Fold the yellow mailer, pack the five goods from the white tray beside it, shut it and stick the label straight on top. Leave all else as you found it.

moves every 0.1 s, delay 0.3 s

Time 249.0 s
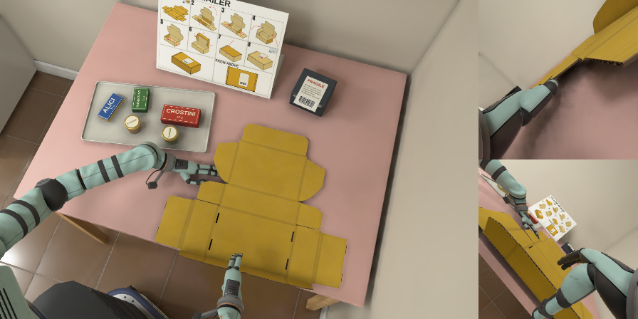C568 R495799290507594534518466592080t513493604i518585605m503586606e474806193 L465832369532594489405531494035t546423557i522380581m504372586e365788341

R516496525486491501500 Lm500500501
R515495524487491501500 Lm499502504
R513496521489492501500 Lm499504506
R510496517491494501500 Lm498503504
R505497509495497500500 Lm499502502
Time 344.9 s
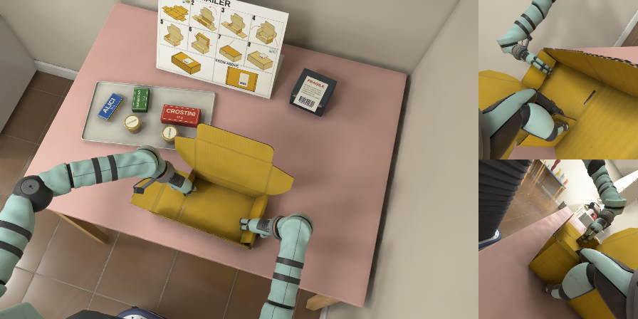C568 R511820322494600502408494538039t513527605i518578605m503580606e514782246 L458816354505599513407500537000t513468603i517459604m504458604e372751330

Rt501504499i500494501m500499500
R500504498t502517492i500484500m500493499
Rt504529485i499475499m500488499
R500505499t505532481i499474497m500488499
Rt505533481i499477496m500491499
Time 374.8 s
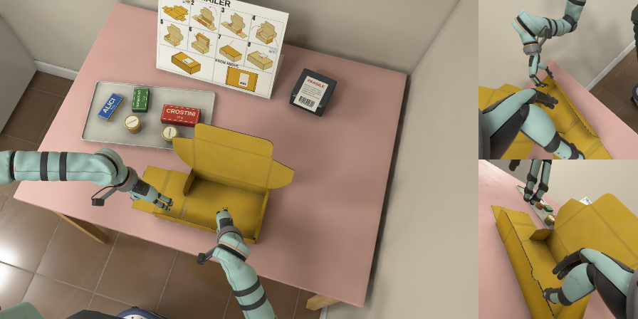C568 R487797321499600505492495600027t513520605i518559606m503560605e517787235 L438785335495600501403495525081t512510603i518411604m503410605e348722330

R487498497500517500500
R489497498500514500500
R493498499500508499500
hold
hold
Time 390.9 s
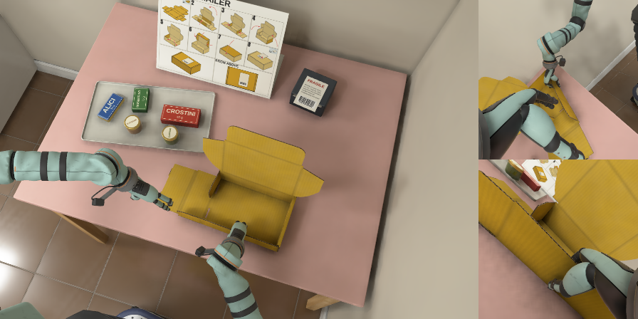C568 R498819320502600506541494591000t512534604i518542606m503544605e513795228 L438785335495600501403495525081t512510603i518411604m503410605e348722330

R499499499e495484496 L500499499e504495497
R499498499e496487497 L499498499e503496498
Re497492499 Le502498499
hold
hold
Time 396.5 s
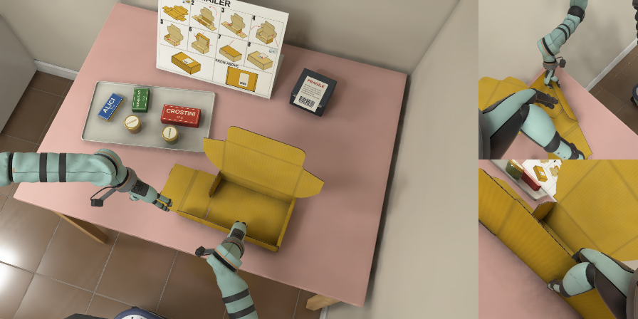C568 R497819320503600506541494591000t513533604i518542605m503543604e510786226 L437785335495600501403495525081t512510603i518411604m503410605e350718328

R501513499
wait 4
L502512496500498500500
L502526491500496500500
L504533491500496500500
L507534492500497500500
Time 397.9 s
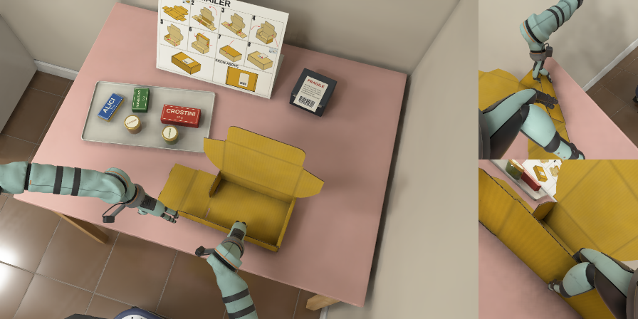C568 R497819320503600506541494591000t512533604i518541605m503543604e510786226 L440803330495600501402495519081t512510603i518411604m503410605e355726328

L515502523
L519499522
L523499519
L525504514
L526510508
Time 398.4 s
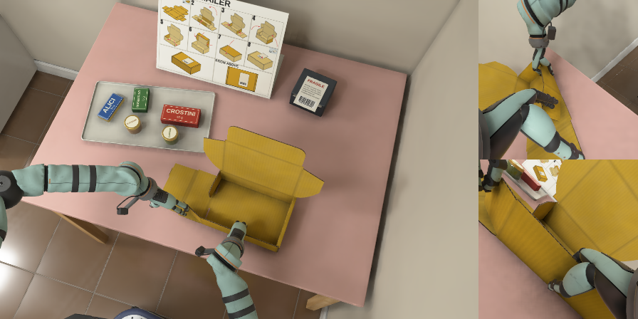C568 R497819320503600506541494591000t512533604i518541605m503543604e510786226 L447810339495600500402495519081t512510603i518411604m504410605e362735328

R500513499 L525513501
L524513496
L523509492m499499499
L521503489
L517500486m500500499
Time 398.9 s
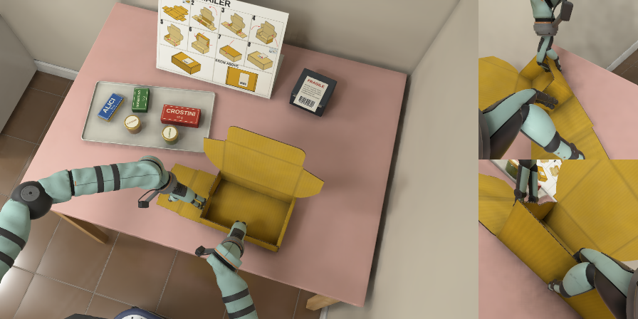C568 R497819320503600506541494591000t512533604i518541605m503543604e510786226 L460814343495600500402495519081t512510603i518411604m503411606e376743324

L513499484m501500500
L509500484e506492499
L507500484i501498499e504492500
L504500490i501498499
L501500499
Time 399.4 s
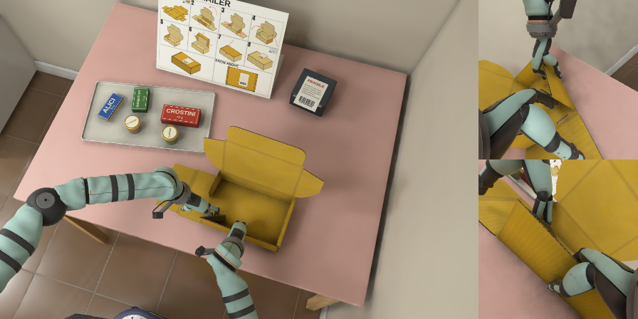C568 R497819320503600506541494591000t512533604i518541605m503543604e509786226 L469816336495600501402495519081t512510603i517412605m503410605e385745321

L495499513
L489499524i501496498
R500513499 L479499526i501495498
L471498523i500496498
L470489518i500498499
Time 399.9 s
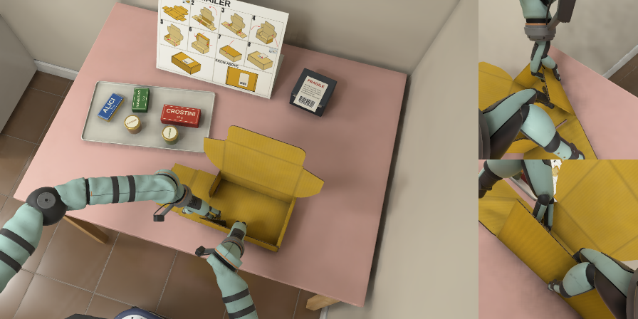C568 R497819320502600506541494591000t512533604i518541605m503543604e509786226 L469816336495600501402495519081t512510603i518413605m504410605e385744321

L472479513e471481511
L479469505500498500500
L484465498500494499500i500497499
L483476491501489498500
L479490486501485497500
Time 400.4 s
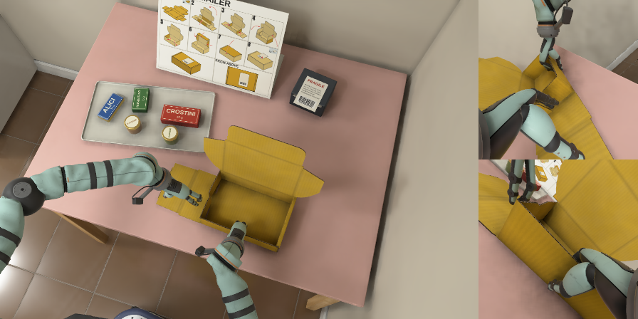C568 R497819320503600506541494591000t512533604i518541605m503543604e510786226 L454809346496600502402495519081t512510603i518414605m504410605e373741326

L477497484501483496500
R501514499 L476499483500482495500e481466498
L476500480499483495500e472492499
L477500480500483496500
L477500483501482496500
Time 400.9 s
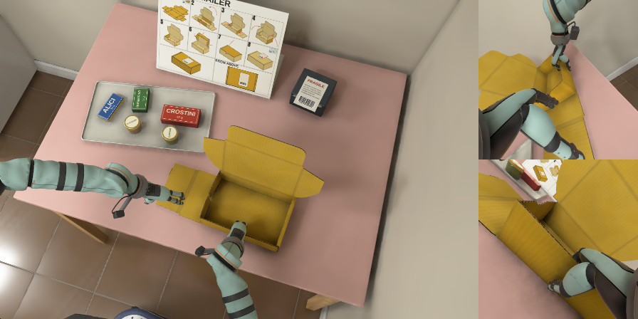C568 R497819320503600506541494591000t512533604i518541605m503543604e510786226 L443801340501600504400501493081t512510603i518412605m504410605e358722328

L478499484502482495500
L478500484502482495500
L478500484501482495500
L478501484501482495500
L478501484501483496500
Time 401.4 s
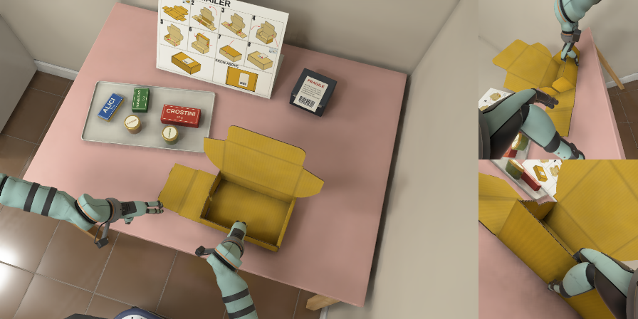C568 R497820320503600506541494591000t512533604i518541605m503542604e510786226 L429800329509599507408511461081t512510603i518412605m504410605e339728327

L480501485501484497500
L484501487501487497500
L492500494501492498500
hold
hold
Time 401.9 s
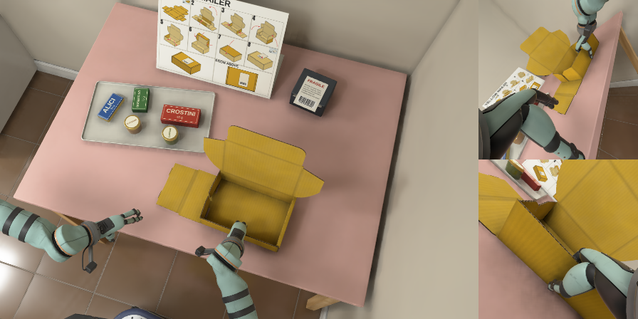C568 R497820320503600506541494591000t512533604i518541605m503542604e510786226 L417800320515598513427520435081t512510603i518412605m504410605e326739322

hold
L501500500
hold
hold
hold
hold
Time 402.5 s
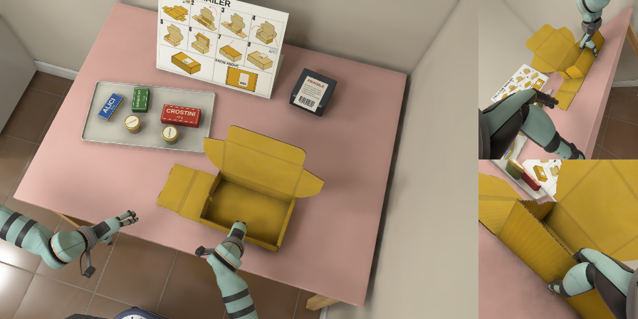C568 R497820320503600506541494591000t512533604i518541605m503542604e510786226 L416801319515598515430521432081t512510603i518412605m504410605e325742321

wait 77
Lt511490502i501491496m500490499
Lt519476501i502491496m500482494
Lt517467501m500481493
Lt512466496i502492496m500482490
Lt507464489i501492496m500486492
Lt504466483i501492495m500489493
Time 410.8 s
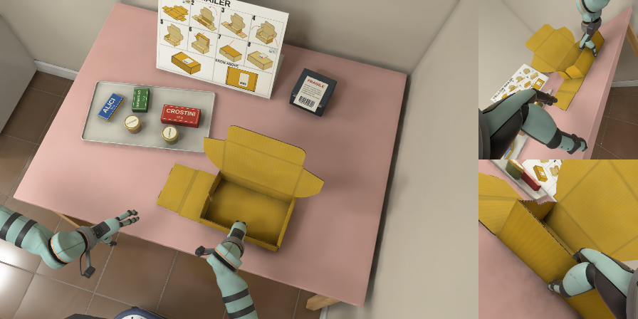C568 R497820320503600506541494591000t512533604i518541605m503542604e510786226 L416801319515598515430521432081t526495605i519406602m504397602e325742321

Lt500469479i501493495m500493495
Lt498476480i501493495m500494496
Lt497483484i501493495m500495496
Lt499490489i501493495m500496497
Lt505494490i501493495m500497497
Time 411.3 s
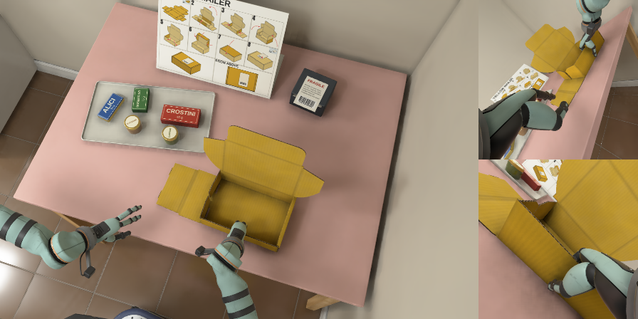C568 R497820320503600506541494591000t512533604i518541605m503542604e510786226 L416801319515598515430521432043t535444586i521398598m504378591e325742321

Lt508496491i500493495
Lt508496491i500493494
Lt505497492i500494494
L502500502t503497494i501494494
L504501503t502498496i501494494
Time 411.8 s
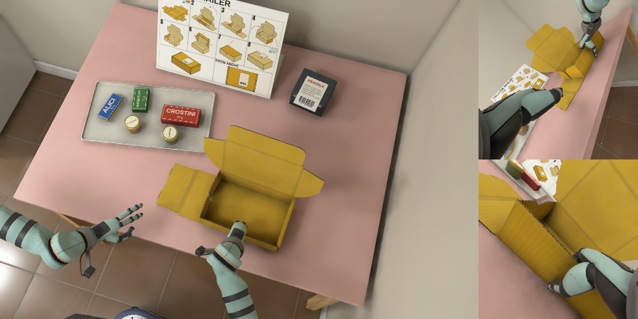C568 R497820320503600506541494591000t512533604i518541605m503542604e510786226 L416801319515598515430521432035t541428567i521390592m504372586e325742321

Lt501499497i501494494
Li501494494
Lt501499498i501496495
Lt501499498
R501512499499500501500 L502501501i500497497
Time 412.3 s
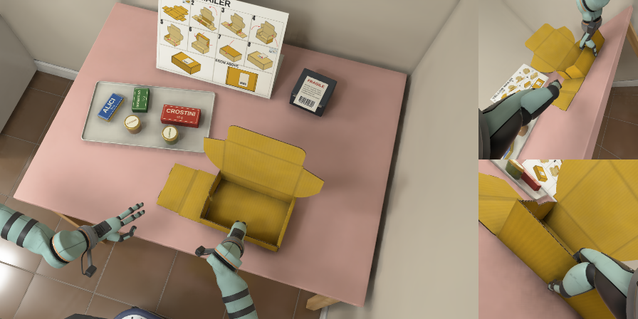C568 R497820320503600506541494591000t512533604i518541605m503542604e510786226 L416801320515598515430521432035t545425559i522382585m504372586e325742321

R501506498500500503500 L502510501501500499500i500497496
R501497498501500506500 L502522501502500498500i500498497e501516496
R501489498502500507500 L502528501503500498500i500501500e502520495
R501482498503500507500 L501528500504500497500i500501501e501522494
R500478497503500507500 L500528498503500496500
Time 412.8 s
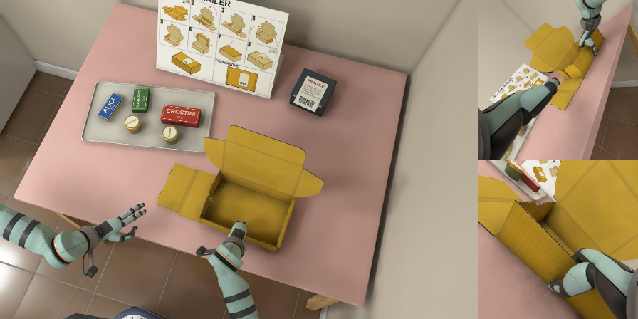C568 R498819320500600506541495591000t512533604i518541605m503543604e510786226 L417804320516597515430522432036t546424557i523379581m504372586e325744321

R500479497503500507500 L500528499503500497500
R500486498502500505500 L501527501502500498500
L502525502
L502522504501500499500
L503519505e507510498
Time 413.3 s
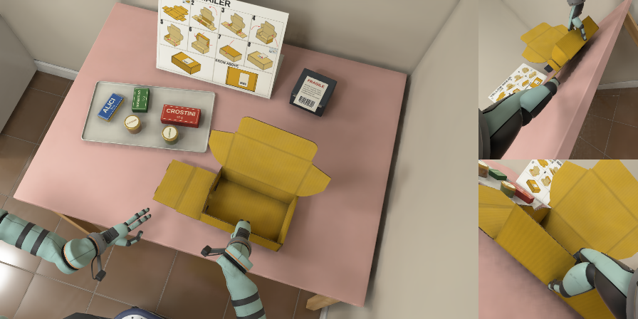C568 R498810320487599511542496591000t512533604i518542605m503543604e513784223 L418821321521596521431529433035t546424557i523380581m504372586e326756317

L506514507e510505502
L509508510
L511504512
L512500514
L513498514
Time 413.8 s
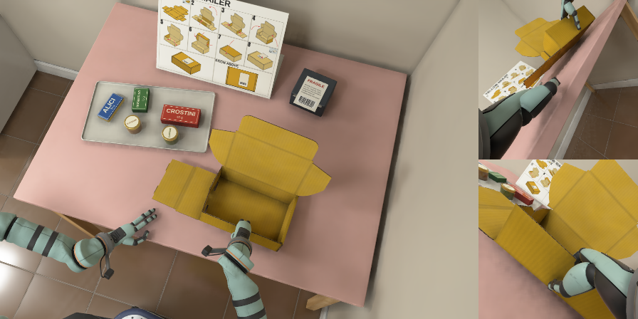C568 R498810320486598511542496591000t512533604i518542605m503543604e513783223 L420831325522595521432531434035t546424557i523380581m504372586e329762315

L513498513
L512498514
L512499514e515495506
L512499514
L512498513
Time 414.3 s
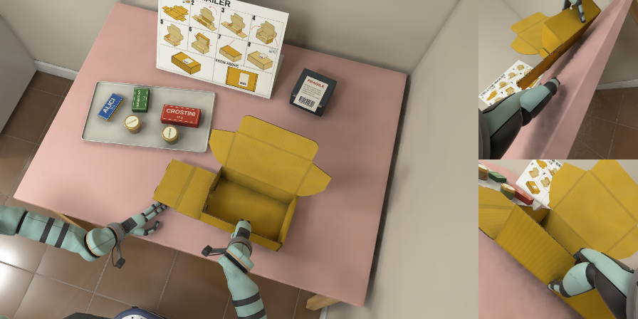C568 R498810320486598511542496591000t512533604i518542605m503543604e513783223 L427832332522595521432531434035t546424557i523380581m504372586e335763318

R499505499499500497500 L507498508
R499512500498500493500
R498515500497500490500
R497515500496500490500
R498515499497500493500
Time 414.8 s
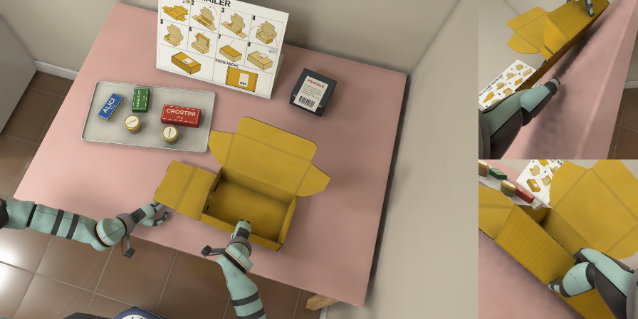C568 R498812320489599509541496591000t512533604i518542605m503543604e513784223 L433832339522595521432531434035t546424557i523380581m504372586e342761320

R499512499499500496500 Lm500499500
R500507499
Li500499499
R500504499
hold
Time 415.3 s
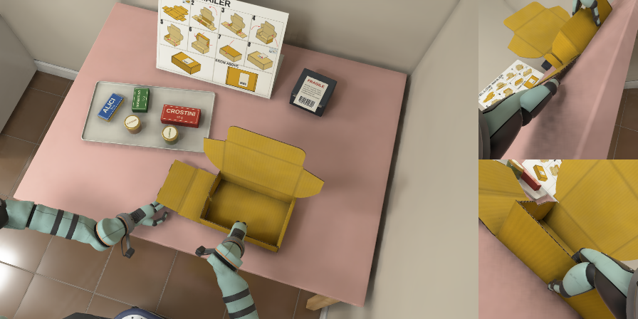C568 R498819320502600505541494591000t512533604i518541605m503543604e510786225 L433832339522595521432531434036t546424557i523380582m504370585e342761320

hold
Li499500500
hold
L499498499i500501500
hold
Li501501500
Li501499499
Li501498499
Li501500501
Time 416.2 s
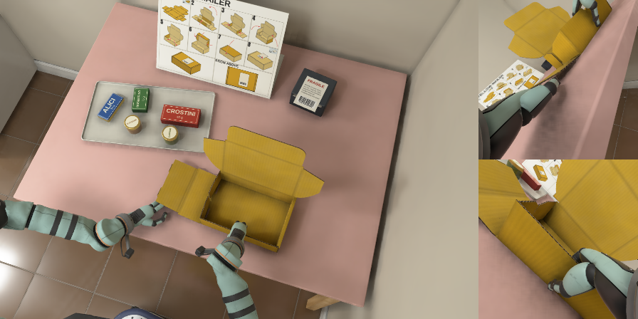C568 R497819320502600505541494591000t512533604i518541605m503543604e510786226 L432832339522595521432531434035t546424557i522380582m504371586e342761320

R500505499
Li500501501
Li500499499
R500506499 Li499498498
Lt499500500i499498497
hold
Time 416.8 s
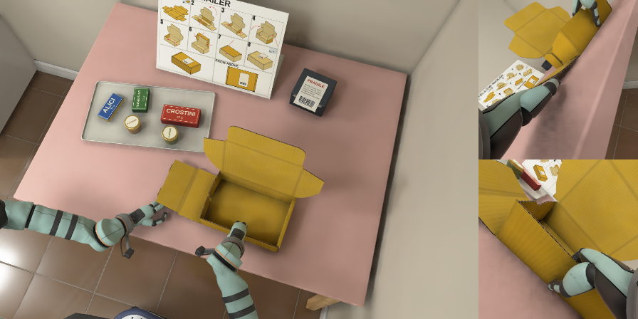C568 R497819320502600505541494591000t512533604i518541605m503543604e509786226 L432832338522595521432531434036t546424557i523380582m504371586e342761320

Li499499498
Lt499500500i500500499
hold
Lt501500500i501501501
L502493499i502501502
L504482498i502504505
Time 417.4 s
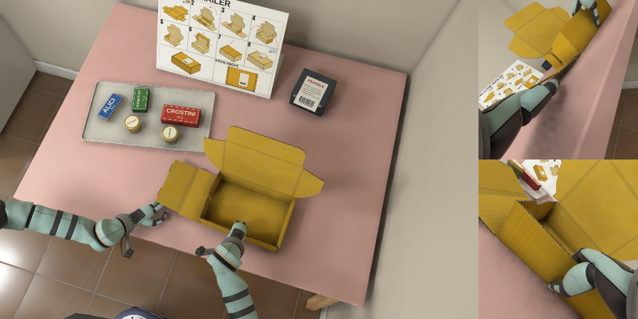C568 R497819320502600505541494591000t512533604i518541605m503543604e509786226 L432832338522595521432531434036t545423557i522379580m504371586e342761320

L507473497i501505506
L510470497i500503504e505483508
L513471495i499499500e509483508
L516472494t501500500i498494493
L519474493i498492489
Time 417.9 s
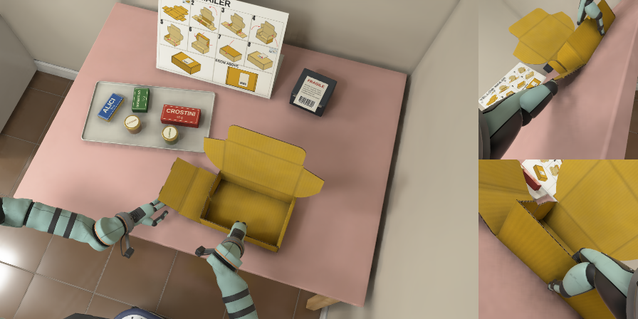C568 R497819320502600505541494591000t512533604i518541605m503543604e509786226 L434824338522595521432531434033t546423557i523384586m504371586e342758321

L521477492t499500500i498495493
L523479491i500495493
L524482490i503495493e523494504
L520486492i506495493
L510493496t501500500i509496493
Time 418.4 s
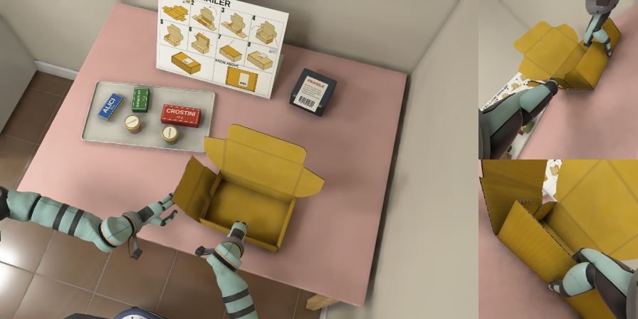C568 R497819320502600505541494591000t512533604i518541605m503543604e509786226 L444810334522595521432531434035t546423557i519380582m504371586e348752324

L498501501t502500500i510496493
L485510506t501500500i507496492
L475518510t499500500i502496493
L472524511i496497496
L471528508i490498498e477508494
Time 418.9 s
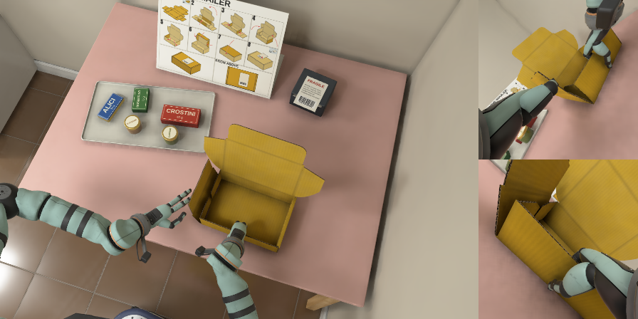C568 R497819320502600505541494591000t512533604i518541605m503543604e509786226 L449807332522595522432531434038t547423557i528375575m504371586e355750325

L470528502i487502503e477509493
L467521492t501500500i493506508e473509491
L464508477t502500500i501507509e468504490
L465492474499503501500t501500500i505504506
L471479483498508504500
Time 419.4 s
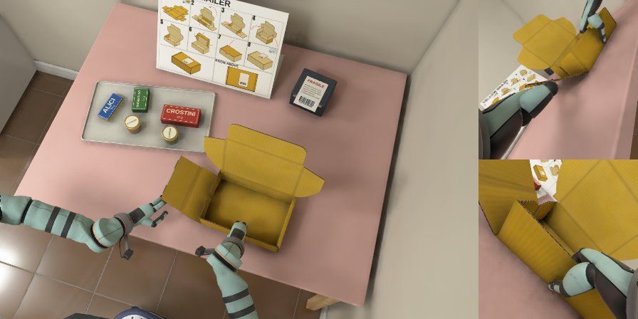C568 R497819320502600505541494591000t512533604i518541605m503543604e509786226 L433821335522595522432531434038t546423557i518374573m504371586e342755322

L480472496496513506500t499500500i503501501
L488468506495515508500i501501501
L494465512495516508500
L496464514495516508500e503440505
L496466513495515507500t501500500e508441502
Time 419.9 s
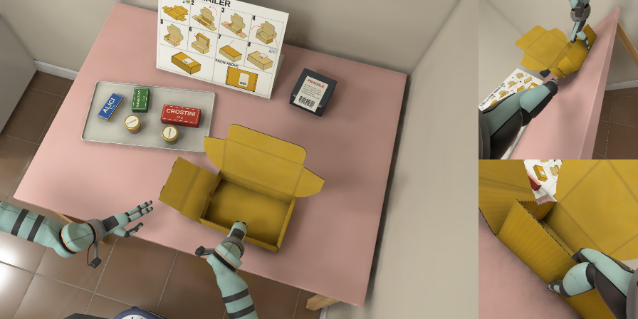C568 R497819320502600505541494591000t512533604i518541605m503543604e509786226 L417813327519597515421525443035t546423557i522380581m504371586e326746320

L497470511496514506500e514445500
L498476510497510504500t500501500e514456499
L500487505e509477499
Lt499500500e505492500
L501498500500500501500
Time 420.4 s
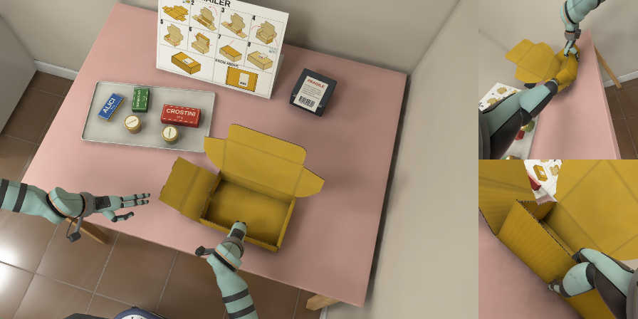C568 R497819320502600505541494591000t512533604i518541605m503543604e509786225 L414797333510599504406511466035t547423557i522380581m504371586e327716322

hold
Lt501500500
L501499500t511510509i497528520m500538520
Lt514527524i496537523m500546519
Lt502548538i496530518m500536511
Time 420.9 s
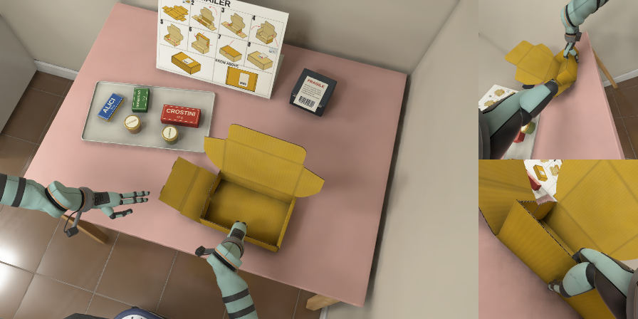C568 R497819320502600505541494591000t512533604i518541605m503543604e509786226 L414795334508600503406509468036t546423557i522380581m504371586e329710321

Lt470567539i498509505m500509501
Lt457556526i499502502
Lt463536509i500500501
Lt482521498i500499500
Lt492512497
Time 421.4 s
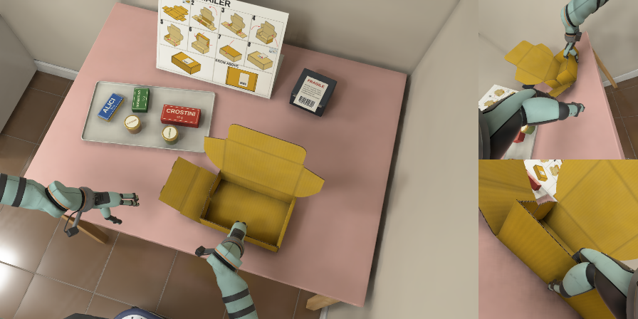C568 R497819320502600505541494591000t512533604i518541605m503543604e509786226 L414795334508600503406509468056t544481602i518412604m504412605e330710321

Lt495507498
Le498506500
Le489514499
Le487522499
Re500501499 Le485526498
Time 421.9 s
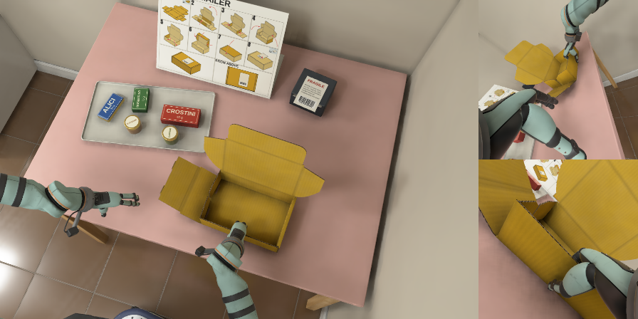C568 R497819320502600505541494591000t512533604i518541605m503543604e509786226 L414795334508600503406509468081t514510603i518411604m504411605e330710321

Le486527497
Le488528496
Le487532495
Le489533494
R500507498 Le492533494
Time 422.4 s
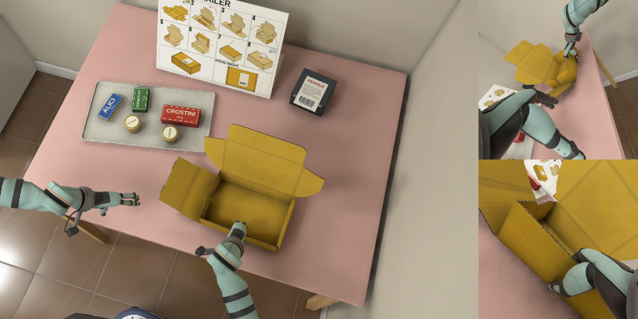C568 R497819320502600505541494591000t512533604i518541605m503543604e510786226 L414795334508600503406509468081t513511603i518411604m504411605e323720320

Le493535493
Le495527494
hold
hold
hold
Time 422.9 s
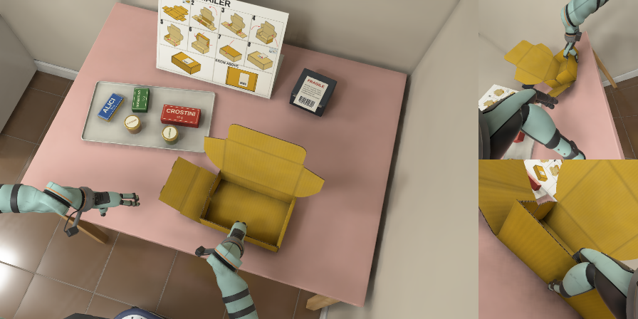C568 R497819320502600505541494591000t512533604i518541605m503543604e510786226 L414795334508600503406508468081t513511603i518411604m504411605e317738317

R500506499
R500505499 L501498500
Re502509501 L501497500e499504502
Re504516503 Le498507504
Re504519504 Le498508505
Re504517503 L501498500e499506504
R500506498e503515503 Le499506504
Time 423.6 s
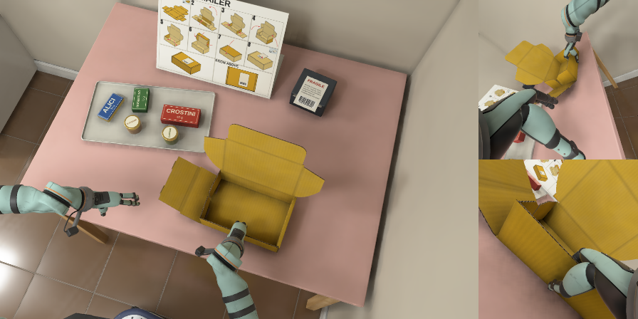C568 R497819320502600505541494591000t512533604i518541605m503543604e510787226 L414795334508600503406509468081t513511603i518411604m504411605e316741317

R500507498e502512503 L500500499e499505503
Re500507501
R501506499
hold
hold
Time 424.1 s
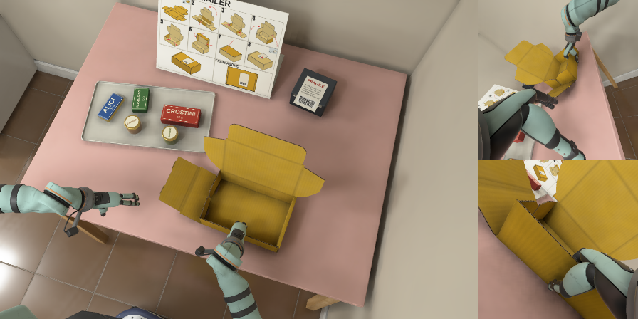C568 R497819320502600505541494591000t512533604i518541605m503543604e513795228 L414795334508600503406509468081t513511603i518411604m504411605e316745319

hold
hold
R500507498
hold
hold
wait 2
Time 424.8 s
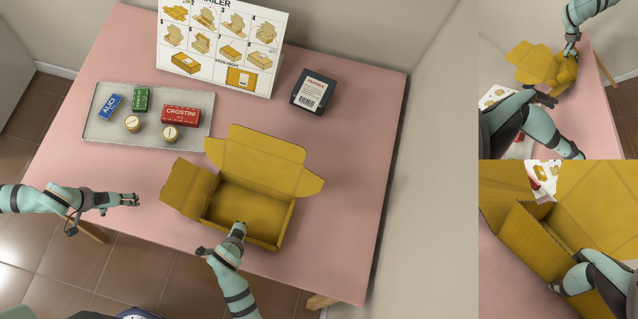C568 R497819320502600505541494591000t512533604i518541605m503543604e512795228 L414795334508600503406509468081t513511603i518411604m504411605e315745319

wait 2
L509498512499503502500t500496501i500504501m500504500
L518496525498506503500t500491501i500509501m500510500
R501507499 L524496535499507505500t500488501i500512501m500512500
L526499538499508505500t500490500i500509500m500507500
L522510529499506504500t500489501i500506501
L515522516500503502500t500499500i500501500m500502500
L509529506t500494500i500503500
